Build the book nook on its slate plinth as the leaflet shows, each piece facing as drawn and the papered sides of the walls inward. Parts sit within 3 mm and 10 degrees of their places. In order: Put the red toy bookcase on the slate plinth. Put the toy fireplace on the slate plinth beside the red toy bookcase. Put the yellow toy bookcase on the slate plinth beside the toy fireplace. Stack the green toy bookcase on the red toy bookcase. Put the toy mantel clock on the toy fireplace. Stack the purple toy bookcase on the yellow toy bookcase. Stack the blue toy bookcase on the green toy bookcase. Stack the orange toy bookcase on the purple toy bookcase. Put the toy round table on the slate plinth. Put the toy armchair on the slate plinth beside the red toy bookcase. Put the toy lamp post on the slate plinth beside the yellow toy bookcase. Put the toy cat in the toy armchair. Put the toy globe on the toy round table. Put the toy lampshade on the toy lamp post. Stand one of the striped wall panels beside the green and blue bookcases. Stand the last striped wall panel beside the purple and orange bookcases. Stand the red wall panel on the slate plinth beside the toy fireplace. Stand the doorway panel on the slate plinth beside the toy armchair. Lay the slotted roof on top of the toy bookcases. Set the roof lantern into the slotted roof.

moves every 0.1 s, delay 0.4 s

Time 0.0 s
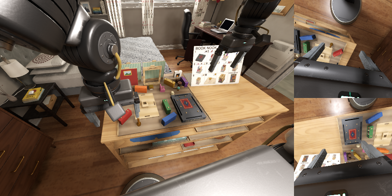C546 R583564350500600500403500475110e609488293 L474572291500600500403500474110e412494286 E485547

hold
L496500500500499500500e496497496
L489500500500496500493e490492490
L477499500500492500500e480487481
L464498501500487500493e469488476
L452498501500483500500e457496475
L443498501500479500493e449504475
L438498502500478500500e450501467
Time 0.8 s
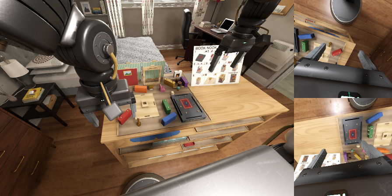C546 R583564350500600500403500475110e608488292 L471572291500600500404500471103e410493284 E485547

L437498502500477500492e453500461
L438497502500477500500e458501459
L438497501500477501493e463502459
L437497502500478501500e470499457
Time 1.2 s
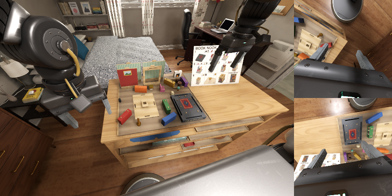C546 R583564350500600500403500474110e609488293 L452572292500600500415500448089e394491275 E485547

L437498502500478501493e475500460
L437498503500477501500e477503464
L437498502500477501495e479507470
L441498502500479501500e483507474
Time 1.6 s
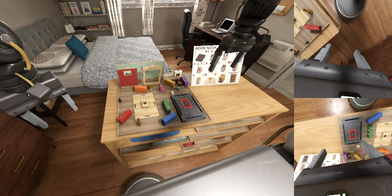C546 R583564350500600500403500475110e609488293 L427571293501600500435500424074e376492259 E485547

L447498502500481501500e486507480
L459498502500485501500
L473498502500490501500e496501492
L485499502500495502500e501497495
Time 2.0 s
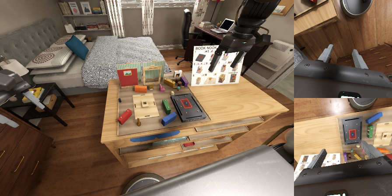C546 R583564350500600500403500475110e609488293 L402570293501600500462500408062e366493244 E485547

L494499501501498502497
hold
L500499500500500500500
hold
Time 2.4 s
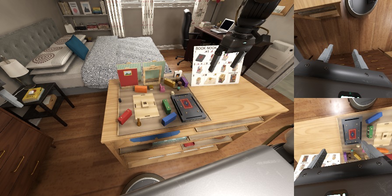C546 R583564350500600500403500474110e609488293 L387570294501600500480500402062e361496237 E485547

hold
hold
L501500500
hold
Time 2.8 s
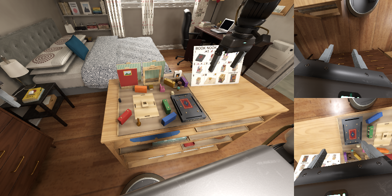C546 R583564350500600500403500475110e609488293 L386569294500600500481500402059e361495237 E485547

hold
hold
R500498500 L500498500
R500494500e500494500 L500494500e500493500
R500487500e500487500 L500487500e500487500
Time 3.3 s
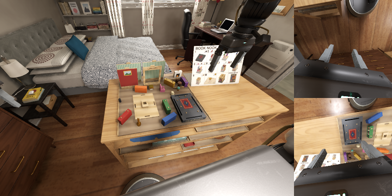C546 R583564350500600500403500475110e609488293 L386570294500600500481500402059e362495237 E485547

R500481499e500481500 L500481500e500480500
R500476499e499478499 L500476499e501478500
R500472500e498475499 L500473499e502475499
R500473500e498475499 L500474500e501476499
R500476500e499477500 L500476500e501477500
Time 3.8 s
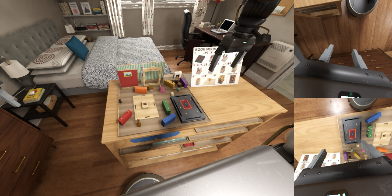C546 R583563350500600500403500475110e608488292 L386569294500600500481500402059e362496237 E485547

R500478500e500478500 L500478500e500478500
R500478500e500478500 L500478500e500478500
R500479500e501478500 L500479500e500478500
R500479499e501478500 L500478500e500478500
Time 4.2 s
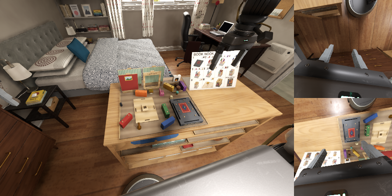C546 R583562350500600500403500475110e608487292 L386568294500600500481500402059e362494237 E485547

R500479499e500478500 L500478499e500478500
R500478500e500478500 L500478500e500479500
R500479500e500479501 L500479500e500479500
R500478500e500478500 L500478500e500478500
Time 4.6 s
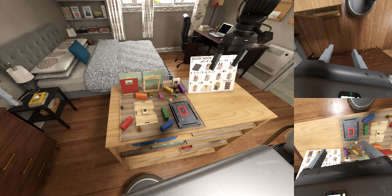C546 R583562350500600500403500475110e608488292 L386568294500600500481500402059e362495236 E485547

R500479500e500478500 L500479500e500478500
R500478500e500478500 L500479500e499479500
R500479500e500479501 L500479499e499479501
R500481500e502480501 L500481499e499480501
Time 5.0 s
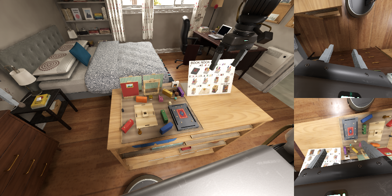C546 R583562350500600500403500475110e608487292 L386568294500600500481500402059e362494236 E485547

R500486500e503483502 L500486500e498482501
R500493500 L500493500
R500498500
hold
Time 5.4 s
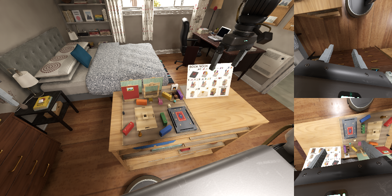C546 R583562350500600500403500475110e608488292 L386568294500600500481500402059e362496237 E485547

hold
hold
hold
B506500500
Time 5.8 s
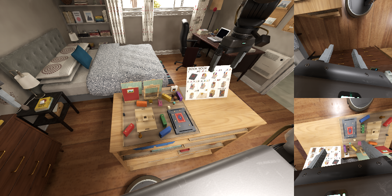C546 R583564350500600500403500474110e609488293 L386570294500600500481500402059e362495237 E485547

B519500500
B531500500
B533500500
B525500500
hold
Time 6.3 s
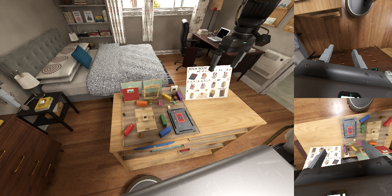C546 R583563350500600500403500475110e608488293 L386569294500600500481500402059e362495237 E485547

hold
hold
hold
hold
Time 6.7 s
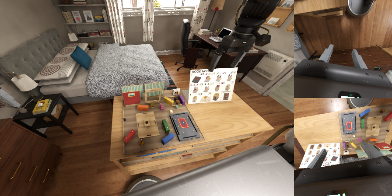C547 R583564350500600499403500474110e609487290 L386570294500600499481499402059e362495234 E485547

hold
hold
hold
hold
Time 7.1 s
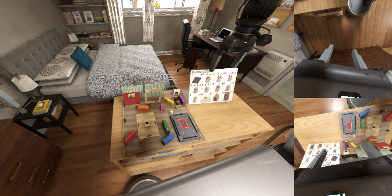C546 R583563350500600500403500475110e608488294 L386569294500600501481501402059e361495238 E485547

hold
hold
R501500499
R502502503500500501500
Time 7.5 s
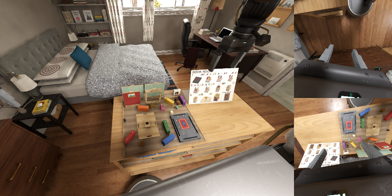C547 R583564350500600499403500474110e609487290 L386570294500600499481499402059e362495235 E485547

R505503502500500502500
R509502497500499503500
R514502491500499505500
R517504489501499506500e521509486
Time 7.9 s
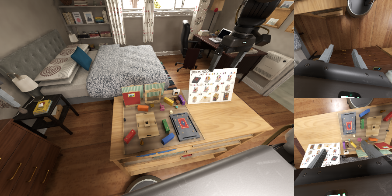C546 R583563350500600500403500474110e609488293 L386569294500600500481500402059e362495238 E485547

R518507489501498508500e525513484
R518510489501497509500e528517482
R517514489501497511500e531522481
R515517488501496512500
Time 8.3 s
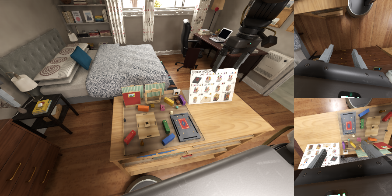C547 R586564349496600500404496474110e614490289 L386570294500600500481500402059e362495236 E485547

R512520485501494514500
R507524484502492515500e533538483
R501528485503490516500
R492530487503489518500
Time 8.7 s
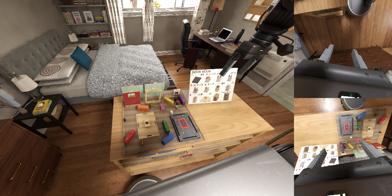C546 R593568344483599501406484470110e625496282 L386569294500600500481500402059e362495237 E485547

R483532488504486519500
R475532490505484520500e521559499
R469532493507483520500e515559503
R467532497507484518500e509556509
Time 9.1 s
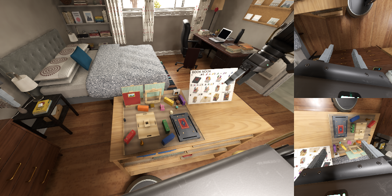C546 R596578339463593501415466460110e638512276 L386569294500600500481500402059e362495237 E485547

R467532501508485514500e504554515
R469532504508486511500e498548520
R467531506509486508500e494543522
R464531507509485507500e490538528
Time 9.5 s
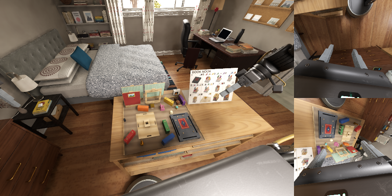C546 R587591334439579497437449441110e647536274 L386569294500600500481500402059e362495237 E485547

R459527508510483506500e484533532
R456524508511481504500e480524538
R453522506512479502500e475520541
R454518505512479501500e473512542
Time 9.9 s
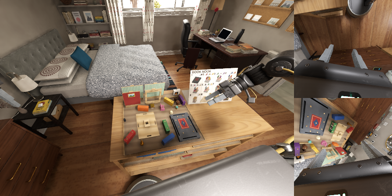C546 R574604336427568492460448424110e647556282 L386569294500600500481500402059e362495237 E485547

R455516504513478500500e470506543
R459513504514477498500e468497542
R462510504515477496500e466490542
R468508505515478495500e467483537
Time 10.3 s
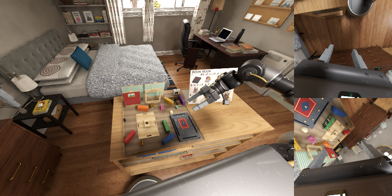C546 R557614339427566482486459410110e639567296 L386569294500600500481500402059e362495237 E485547

R473507506515478493500e465478536
R479505507515478492500e465473531
R485503509515479491500e467469528
R490501511516480490500e467466522
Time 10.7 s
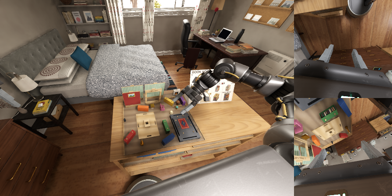C546 R540620340436571472516477404110e627567313 L386569294500600500481500402059e362495237 E485547

R496499514515481489500e470465519
R501496515515482489500e471464514
R505494517514484489500e473464510
R507493517513486489500e474465507
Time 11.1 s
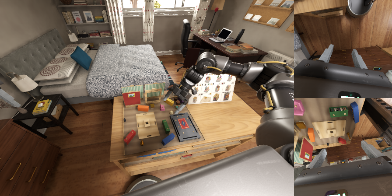C546 R530622344455585471546495412110e610553329 L386569294500600500481500402059e362495237 E485547

R509491518512488489500e476466504
R510489518511489489500e479468502
R511489517510490490500e482472500
R511489515508492491500e485476499
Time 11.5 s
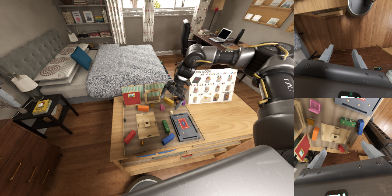C546 R531621350472594479564502424110e602543333 L386570294500600500481500402059e362495237 E485547

R511490513507494492500e487479498
R509491511506495494500e490483498
R507493508504496495500e492487498
R504495505502498497500e495492499
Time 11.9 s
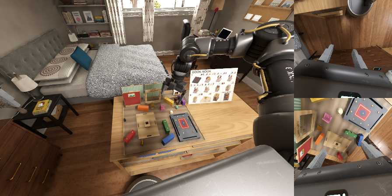C546 R534617357489599491576503435110e593530334 L386569294500600500481500402059e362495237 E485547

R502497503501499498500
hold
hold
hold
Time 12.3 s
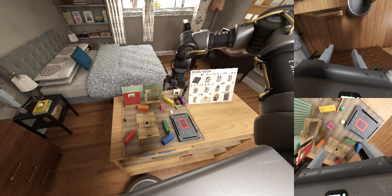C546 R538614361499600499581500442110e589523333 L386570294500600500481500402059e362495237 E485547

R495503496500500500496
R489507492500500500483
R479514487
R470520482500500500482
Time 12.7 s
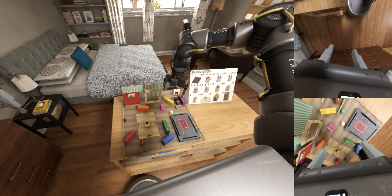C546 R539613362500600500582499442110e588522333 L386570294500600500481500402059e362495237 E485547

R460526476
R456528474501500501482e464515512
R453530472
R453530471500500500488
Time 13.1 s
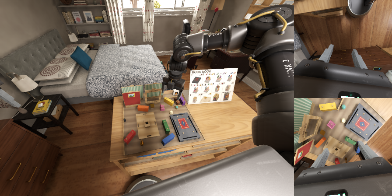C546 R531618357501600500582499442079e582525336 L386570294500600500481500402059e362495237 E485547

R453530471
R454530471
R454530472500500501500e450523502
R453531471
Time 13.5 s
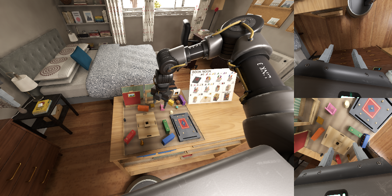C546 R515628348500600500582500442054e571529339 L386569294500600500481500402059e362495237 E485547

R453531471
R454530471500500500497
R455530472
R458529474
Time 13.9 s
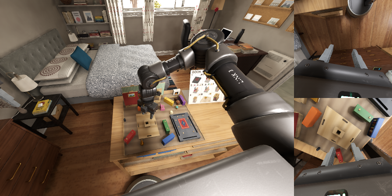C546 R496641337500600500582500442050e551539342 L386569294500600500481500402059e362495237 E485547

R465527479e461523486
R474523484e472518487
R486516491e483512492
R494509496
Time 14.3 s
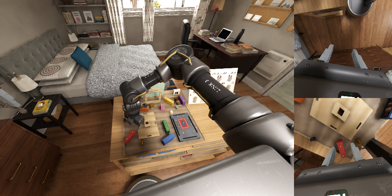C546 R476655324501600500582499442047e525553338 L386569294500600500481500402059e362495237 E485547

R499505499
R500501500500500501500
hold
hold
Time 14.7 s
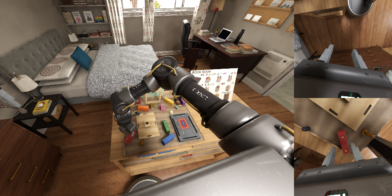C546 R468662320501600500582499442047e517559335 L386570294500600500481500402059e362495237 E485547

hold
R500501499
R501503499
R502506498
